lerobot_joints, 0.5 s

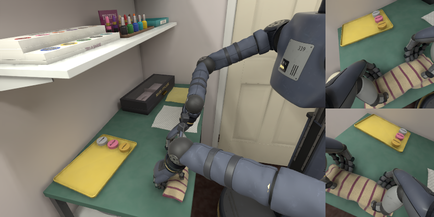R joints 66 11 -94 85 44 -68 105, 515 87 490, -20 35 -91, 93 -22 -29, 46, tips 15 16 124, 21 77 125, 4 77 125, -12 78 121, -27 80 109. L joints 52 48 -69 89 70 -57 31, 540 202 489, -34 -22 -91, -93 23 29, 45, tips 15 -17 124, 21 -77 125, 4 -77 125, -12 -78 122, -28 -80 109. Torso joints 730. Base. Camera 524 623 1021, 8 -86 -50, -100 -6 -6
{"right_j1.pos": 65.7, "right_j2.pos": 10.6, "right_j3.pos": -93.8, "right_j4.pos": 85.1, "right_j5.pos": 43.9, "right_j6.pos": -67.5, "right_j7.pos": 105.1, "right_grip.pos": 47, "right_thumb_x.pos": 15.1, "right_thumb_y.pos": 16.5, "right_thumb_z.pos": 124.3, "right_index_x.pos": 21.2, "right_index_y.pos": 77.0, "right_index_z.pos": 125.3, "right_middle_x.pos": 3.7, "right_middle_y.pos": 77.1, "right_middle_z.pos": 125.2, "right_ring_x.pos": -12.2, "right_ring_y.pos": 78.0, "right_ring_z.pos": 121.4, "right_little_x.pos": -27.3, "right_little_y.pos": 80.1, "right_little_z.pos": 109.1, "left_j1.pos": 51.6, "left_j2.pos": 47.5, "left_j3.pos": -68.5, "left_j4.pos": 88.5, "left_j5.pos": 69.7, "left_j6.pos": -56.7, "left_j7.pos": 30.6, "left_grip.pos": 47, "left_thumb_x.pos": 14.9, "left_thumb_y.pos": -16.6, "left_thumb_z.pos": 124.4, "left_index_x.pos": 20.6, "left_index_y.pos": -76.8, "left_index_z.pos": 125.2, "left_middle_x.pos": 4.0, "left_middle_y.pos": -77.1, "left_middle_z.pos": 125.3, "left_ring_x.pos": -12.4, "left_ring_y.pos": -77.9, "left_ring_z.pos": 121.8, "left_little_x.pos": -27.8, "left_little_y.pos": -79.8, "left_little_z.pos": 109.4, "t1.pos": 729.7, "forward.pos": 0.0, "left.pos": 0.0, "turn_left.pos": 0.0}

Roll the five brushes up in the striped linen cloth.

{"right_j1.pos": 64.3, "right_j2.pos": 9.1, "right_j3.pos": -100.6, "right_j4.pos": 90.7, "right_j5.pos": 23.3, "right_j6.pos": -72.7, "right_j7.pos": 117.4, "right_grip.pos": 48, "right_thumb_x.pos": 15.4, "right_thumb_y.pos": 16.0, "right_thumb_z.pos": 124.3, "right_index_x.pos": 21.1, "right_index_y.pos": 77.2, "right_index_z.pos": 125.3, "right_middle_x.pos": 3.8, "right_middle_y.pos": 77.3, "right_middle_z.pos": 125.3, "right_ring_x.pos": -12.2, "right_ring_y.pos": 78.5, "right_ring_z.pos": 121.4, "right_little_x.pos": -27.3, "right_little_y.pos": 80.3, "right_little_z.pos": 109.1, "left_j1.pos": 43.5, "left_j2.pos": 54.0, "left_j3.pos": -67.7, "left_j4.pos": 97.4, "left_j5.pos": 55.9, "left_j6.pos": -38.2, "left_j7.pos": 37.1, "left_grip.pos": 47, "left_thumb_x.pos": 15.0, "left_thumb_y.pos": -16.7, "left_thumb_z.pos": 124.4, "left_index_x.pos": 20.6, "left_index_y.pos": -77.0, "left_index_z.pos": 125.2, "left_middle_x.pos": 4.0, "left_middle_y.pos": -77.2, "left_middle_z.pos": 125.3, "left_ring_x.pos": -12.4, "left_ring_y.pos": -78.3, "left_ring_z.pos": 121.8, "left_little_x.pos": -27.8, "left_little_y.pos": -79.7, "left_little_z.pos": 109.4, "t1.pos": 729.7, "forward.pos": 0.0, "left.pos": 0.0, "turn_left.pos": 0.0}
